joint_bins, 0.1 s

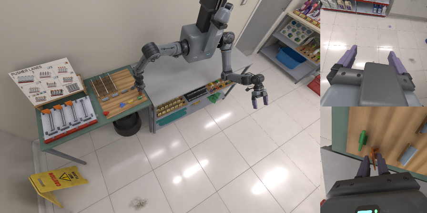R joints -40 133 -72 122 27 3 -25, 73 -593 915, 0 0 -100, -76 -65 0, 24. L joints 33 2 -9 105 21 -86 -11, 675 219 1147, 78 0 -62, 0 -100 0, 94. Torso joints 457. Base. Camera 911 -749 2075, -45 21 -87, 35 94 4

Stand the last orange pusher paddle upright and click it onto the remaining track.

128 128 128 128 128 128 128 0 128 128 128 128 128 128 128 255 128 128 128 128
